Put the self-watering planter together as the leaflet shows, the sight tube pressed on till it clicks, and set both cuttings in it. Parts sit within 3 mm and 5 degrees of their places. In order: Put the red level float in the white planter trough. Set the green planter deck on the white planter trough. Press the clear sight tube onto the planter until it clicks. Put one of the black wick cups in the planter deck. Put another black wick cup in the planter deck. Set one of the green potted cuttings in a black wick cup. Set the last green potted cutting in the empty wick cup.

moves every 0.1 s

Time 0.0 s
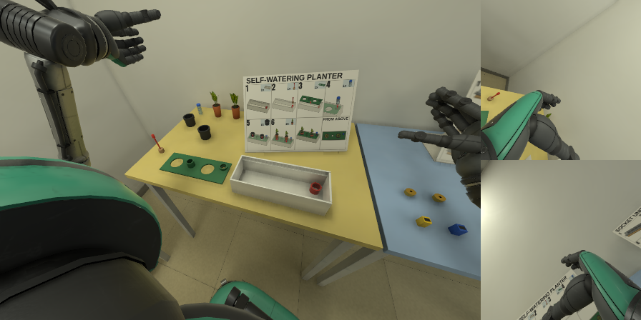C546 R594552322434486574572459556096t515488623i521606624m504606625r487607622l472604602e611575190 L450510365559498581577471443096t515512623i521394624m504394625r487393622l472396602e410580292 E532538

hold
Lm500502500
Li498500500m500519499r500511501l500502501
Li496500500m500544485r500542494l502524507
Li495500500m502555462r502564467l506554496
Lm502541456r503551448l507561468
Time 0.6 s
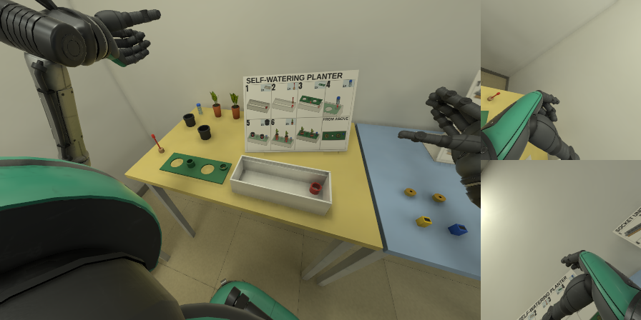C546 R594552322434486574572459556096t515488623i521606624m504606625r487607622l472604602e611575190 L450510365559498581577471443076t515512623i517395624m505447600r488450603l476437606e410580292 E532538

Li498500500m502518469r502524456l505539455
Lr501504479l501511465
Lm500501493l500499483
Li500501500r500499495
L499502501501501502500t500494501i500506501l501500497
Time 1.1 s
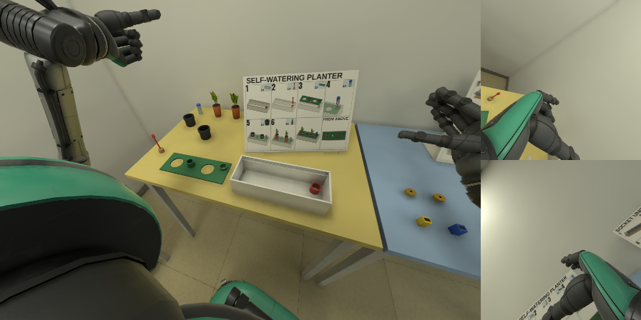C546 R594552322434486574572459556096t515488623i521606624m504606625r487607622l472604602e611575190 L450510365559498581577471443071t515512623i516396624m506456575r490460568l478461561e410580292 E532538

L496505502501503504500t500489501i500511501
L493509504502506507500t500488501i500515501
L491512505503508510500t500487500i500514500
L488515505504509512500t500487500i500513500
L487516506505510514500t500487500i500512500
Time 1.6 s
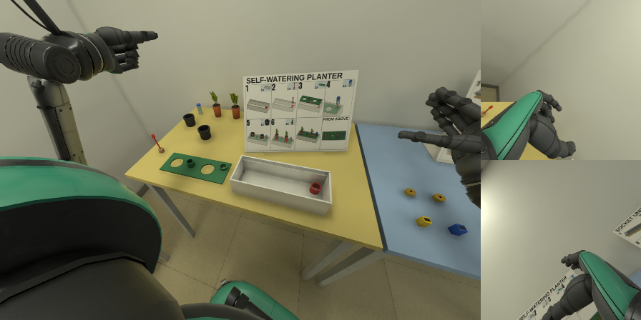C546 R594552322434486574572459556096t515488623i521606624m504606625r487607622l472604602e611575190 L446516367569506572572488432041t515492624i516417625m506456575r490460566l479461560e412587285 E532538

L487517507505510515500t500487500i500507500
L487517507505510515500t500490500i500505500
L487517507505511515500t500497500i500504500
L487517507505511515500t500498500
L487517507505511515500t500498500i500504500m500500499l500500499
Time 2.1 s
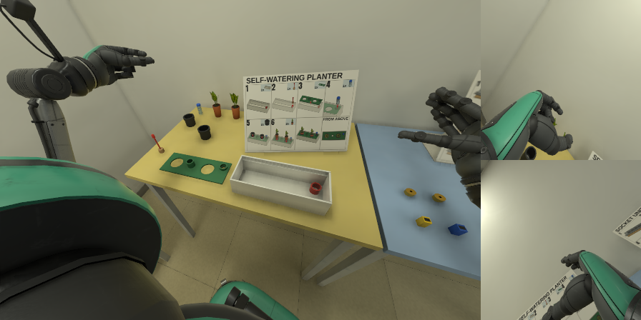C546 R594552322434486574572459556096t515488623i521606624m504606625r487607622l472604602e611575190 L439526370578520559557514419027t515482624i516425625m506457575r490460566l479461560e412592276 E532538

L488517507504510515500t501483497i501516497m500500497r500500498l500500498
L488517507504510515500t500497500i500503500m501500500r500500499l500500499
L488516507505511515500t500503500i499496500m500500501r500500501l500500501
L488517507505511515500r500500501l500500501
L488516507505511515500
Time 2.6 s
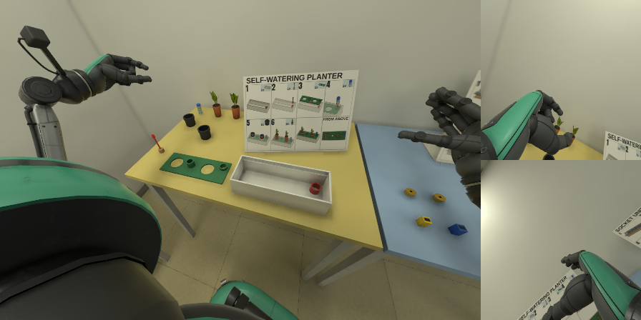C546 R594552322434486574572459556096t515488623i521606624m504606625r487607622l472604602e611575190 L434535374581536546536532412023t515479624i515427625m506457574r490460566l479461560e409590274 E532538

L488516507505511515500
L489517507505510515500
L489517507504510515500
L489517507504511515500
L489516507505511515500
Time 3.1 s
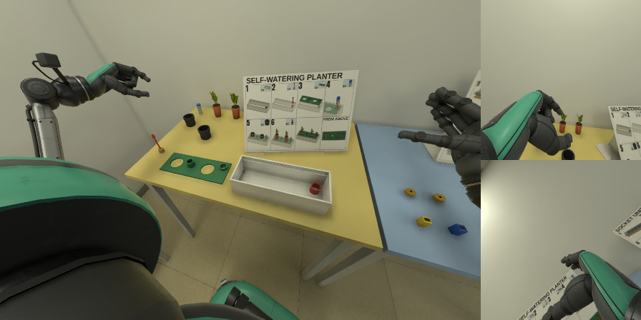C546 R594552322434486574572459556096t515488623i521606624m504606625r487607622l472604602e611575190 L427545377576555534506546412025t515481624i515426625m506457574r490460566l479461560e405585277 E532538

L489516507505510515500
L489516507505510515500
L489517507504511515500
L490517507504511516500
L490516507505510516500
